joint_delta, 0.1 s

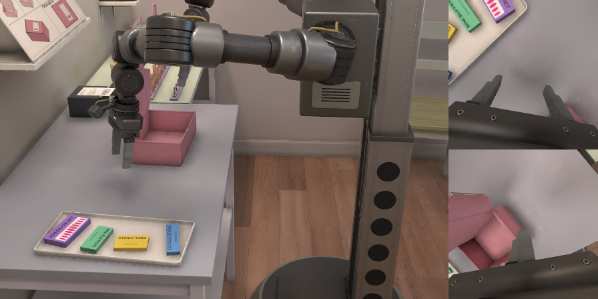R joints 107 38 -108 120 -65 -4 21, 511 -204 149, 24 17 -96, -46 -85 -26, 0. L joints 106 29 -116 95 -72 2 8, 582 269 116, 14 9 -99, 55 -83 0, 78. Torso joints 681. Base. Camera 149 1578 798, 11 -89 -44, -99 -12 -2

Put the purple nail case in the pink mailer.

R500499500499500500500500 L488513491416489512519500 B500500500
